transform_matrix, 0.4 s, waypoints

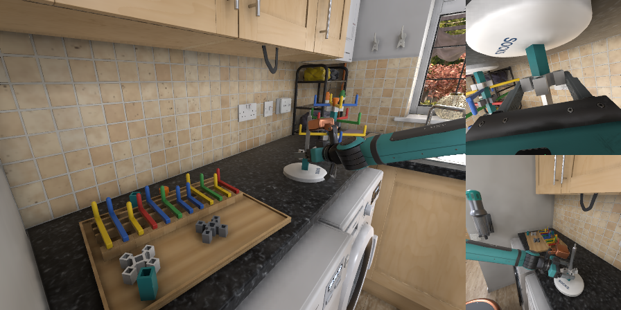R 740 61 87, 95 -11 -29, 12 99 1, 78. Base. Camera 132 698 363, 85 -43 -31, -46 -89 -2
matrix: -0.288 0.122 0.950 0.740 0.041 0.993 -0.115 0.061 -0.957 0.005 -0.291 0.087; gripper: 0.078
base: 0.000 0.000 0.000

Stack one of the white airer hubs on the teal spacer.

matrix: -0.289 0.122 0.949 0.740 0.041 0.993 -0.115 0.061 -0.956 0.005 -0.292 0.085; gripper: 0.096
